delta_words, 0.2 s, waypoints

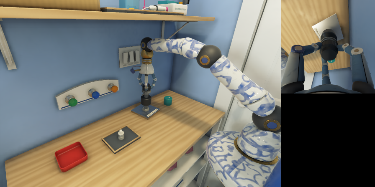R 41 371 831, 1 100 0, 6 0 100, 42, tips 0 -26 144, 19 24 144, -31 4 144. Camera 552, 1 45 89, 100 -2 0

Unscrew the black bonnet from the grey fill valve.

R right 4 up 2 away 2 ccw 27 close 14t500535478i462462460m553488460
